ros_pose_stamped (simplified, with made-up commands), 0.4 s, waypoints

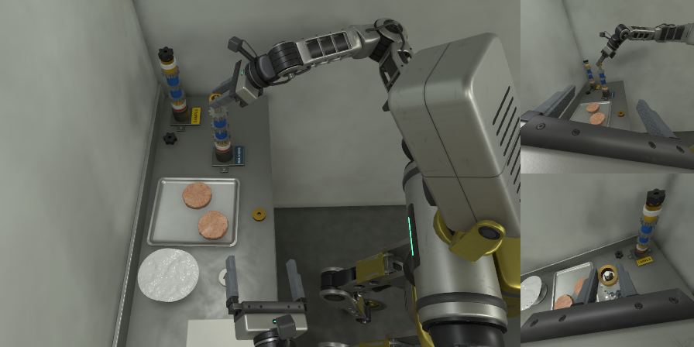R 528 -349 250, 78 1 -63, 0 -100 -1, 32. L 370 68 265, 25 -97 -7, -89 -20 -42, 110. Base. Camera 344 304 930, 6 -54 -84, -99 -11 0
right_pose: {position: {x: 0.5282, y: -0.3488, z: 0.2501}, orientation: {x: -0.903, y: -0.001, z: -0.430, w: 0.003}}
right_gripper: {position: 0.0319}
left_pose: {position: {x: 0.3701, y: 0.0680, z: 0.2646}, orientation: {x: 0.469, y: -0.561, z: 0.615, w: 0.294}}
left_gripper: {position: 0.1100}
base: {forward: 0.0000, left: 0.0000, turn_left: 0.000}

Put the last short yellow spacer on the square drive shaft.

right_pose: {position: {x: 0.5282, y: -0.3489, z: 0.2209}, orientation: {x: -0.903, y: -0.001, z: -0.430, w: 0.003}}
right_gripper: {position: 0.0220}
base: {forward: -0.0001, left: 0.0000, turn_left: 0.000}
